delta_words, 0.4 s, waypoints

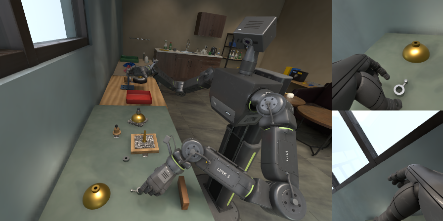R -132 217 812, 12 14 -98, -95 -29 -15, 81, tips 13 -10 103, 18 89 104, 3 90 105, -11 90 102, -24 88 86. L -16 464 330, -41 87 27, 54 0 84, 27, tips 12 -12 105, 13 -67 106, 5 -36 62, -8 -33 56, -18 -33 50. Base. Camera 512, 5 46 88, 99 -11 0

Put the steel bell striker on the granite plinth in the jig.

R right 0 tipaway 0 L left 17 down 25 away 2 close 10t500494500i499506500m500500501r500499500l501500500 B500500500
